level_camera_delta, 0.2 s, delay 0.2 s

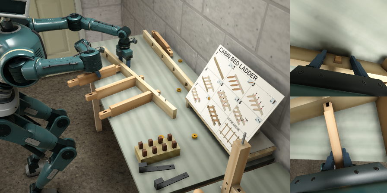R -268 928 1438, 28 94 18, 55 0 -83, 23. L -122 933 1534, -3 100 -2, 55 0 -83, 75. Base. Camera 964, 0 60 80, 100 0 0

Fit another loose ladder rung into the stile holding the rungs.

R503499503500500500477 L499500499500500500500 B500500500
